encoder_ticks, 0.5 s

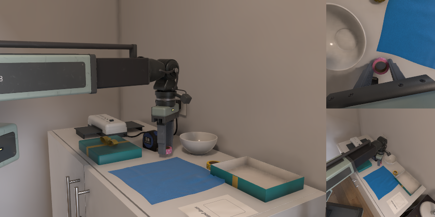R joints -57 160 0 -90 69, 422 569 26, 0 0 -100, -22 -98 0, 43. Torso joints 582. Camera 638 -398 330, -22 96 -17, 97 23 0
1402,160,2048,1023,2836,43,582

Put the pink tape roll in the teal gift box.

1402,160,2048,1024,2836,38,640
